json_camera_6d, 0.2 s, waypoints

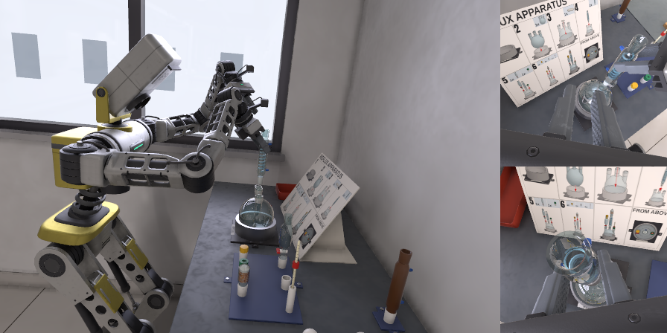R 46 -63 1103, 52 70 50, 43 29 -86, 31. L 7 -210 1220, 50 83 -26, -65 16 -74, 18. Base. Camera 579, 9 -95 -29
{"right": {"position": [0.046, -0.063, 1.103], "rotation": [0.743, -0.653, 0.145, 0.425, 0.294, -0.856], "gripper": 0.031}, "left": {"position": [0.007, -0.210, 1.220], "rotation": [0.573, -0.535, -0.620, -0.652, 0.161, -0.741], "gripper": 0.018}, "base": [0.000, 0.000, 0.000]}

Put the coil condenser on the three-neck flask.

{"right": {"position": [0.044, -0.055, 1.110], "rotation": [0.742, -0.655, 0.144, 0.426, 0.295, -0.855], "gripper": 0.000}, "left": {"position": [0.007, -0.210, 1.220], "rotation": [0.573, -0.536, -0.620, -0.652, 0.162, -0.741], "gripper": 0.018}, "base": [0.000, 0.000, 0.000]}
